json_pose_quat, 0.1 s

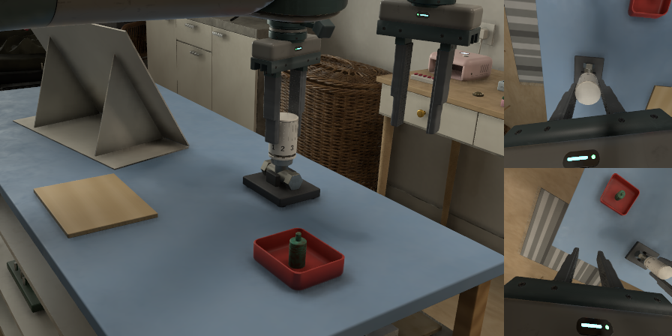R 813 -224 198, 0 0 -100, -35 94 0, 42. L 766 27 115, 0 0 -100, -97 -23 0, 49. Camera 138 -801 457, 52 77 -37, 83 -55 3
{"right": {"position": [0.813, -0.224, 0.198], "rotation": [0.000, 0.179, -0.984, -0.002], "gripper": 0.042}, "left": {"position": [0.766, 0.027, 0.115], "rotation": [0.000, -0.783, 0.622, -0.001], "gripper": 0.049}}

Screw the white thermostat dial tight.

{"right": {"position": [0.814, -0.224, 0.198]}, "left": {"rotation": [0.000, -0.563, 0.827, 0.000], "gripper": 0.039}}
